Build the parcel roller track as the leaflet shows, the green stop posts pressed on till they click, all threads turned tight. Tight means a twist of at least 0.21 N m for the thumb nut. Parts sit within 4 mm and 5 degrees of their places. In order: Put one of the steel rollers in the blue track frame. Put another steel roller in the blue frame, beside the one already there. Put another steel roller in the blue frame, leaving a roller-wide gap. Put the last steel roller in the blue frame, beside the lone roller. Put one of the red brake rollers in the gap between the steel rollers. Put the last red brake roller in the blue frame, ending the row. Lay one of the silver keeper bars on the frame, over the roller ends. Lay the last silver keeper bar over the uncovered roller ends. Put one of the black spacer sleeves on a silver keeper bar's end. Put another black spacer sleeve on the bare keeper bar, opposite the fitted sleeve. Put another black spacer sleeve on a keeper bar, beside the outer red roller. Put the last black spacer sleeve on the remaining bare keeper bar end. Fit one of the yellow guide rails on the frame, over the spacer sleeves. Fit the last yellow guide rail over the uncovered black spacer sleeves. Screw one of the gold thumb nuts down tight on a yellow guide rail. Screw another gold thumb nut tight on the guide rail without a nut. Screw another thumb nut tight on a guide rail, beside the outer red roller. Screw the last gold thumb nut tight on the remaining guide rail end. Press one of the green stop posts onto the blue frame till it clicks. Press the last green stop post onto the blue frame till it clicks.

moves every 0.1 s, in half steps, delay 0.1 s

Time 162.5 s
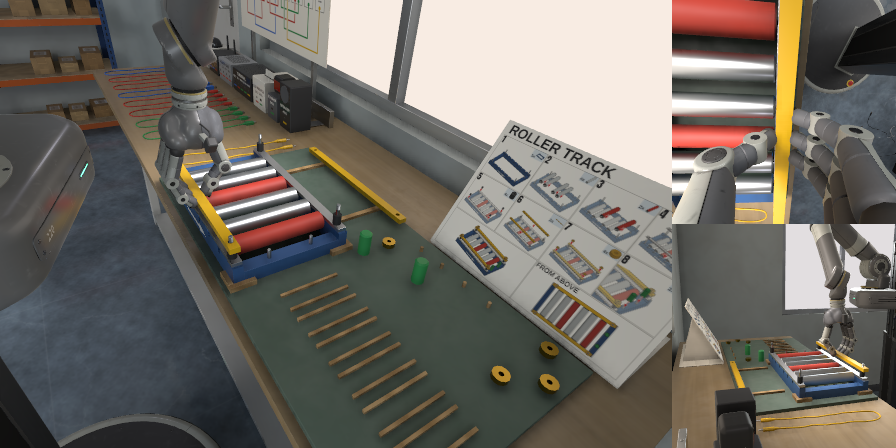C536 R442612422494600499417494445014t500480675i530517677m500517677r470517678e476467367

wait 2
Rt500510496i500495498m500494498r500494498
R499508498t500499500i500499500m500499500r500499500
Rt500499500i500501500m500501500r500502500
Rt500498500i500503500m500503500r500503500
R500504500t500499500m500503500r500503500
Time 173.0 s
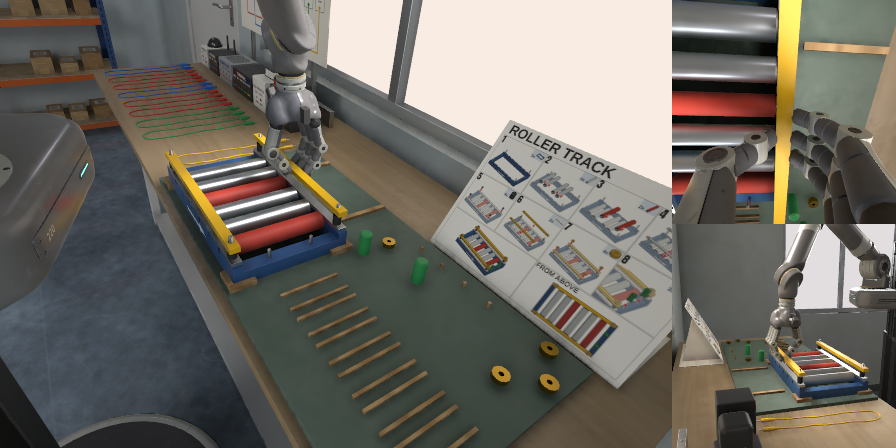C536 R488610454505600502584495555014t500480675i530517678m500517678r470517678e464471385

R499502498
R500506497
R502508499
R500506500
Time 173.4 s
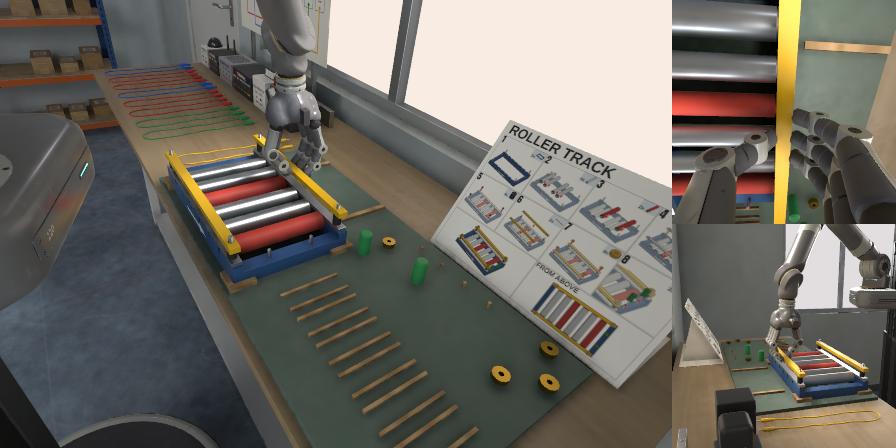C536 R488611453505600502584495555014t500480675i530517678m500517678r470518678e464472385

hold
hold
hold
R500502500t500511496i500493498m500494498r500493498
Rt500501500i500499500m500499500r500499500
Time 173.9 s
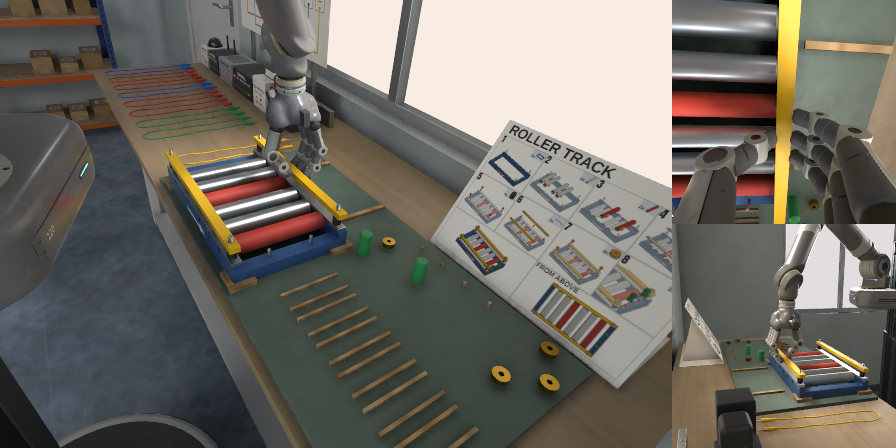C536 R488612454505600502584495555014t500480675i530517678m500517678r470518678e464472385

Rt500499500i500502500m500502500r500502500
Rt500498500i500503500m500503500r500503500
Rt500497500i500504500m500504500r500504500
hold
hold
